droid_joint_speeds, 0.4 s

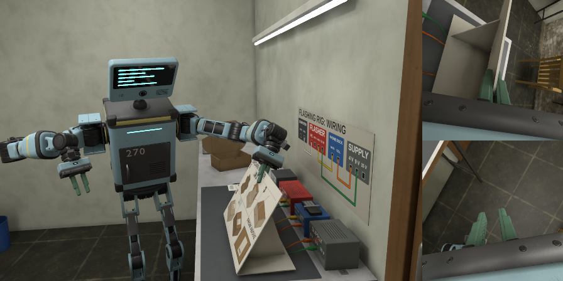R joints 99 77 -70 131 -102 73 35, 448 -302 230, 46 19 -87, 36 -93 -1, 23. L joints 101 36 -59 44 -79 74 -8, 716 322 240, 40 -57 -72, -27 -82 50, 3. Torso joints 455. Base. Camera 1631 -221 647, -91 35 -23, 37 93 -6

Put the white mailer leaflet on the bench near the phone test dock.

[0.00, 0.00, 0.00, 0.00, 0.00, 0.00, 0.00, 0.79, -0.01, 0.02, 0.00, 0.05, -0.01, -0.01, 0.02, 0.64, 0.000, 0.000, 0.000, 0.000]
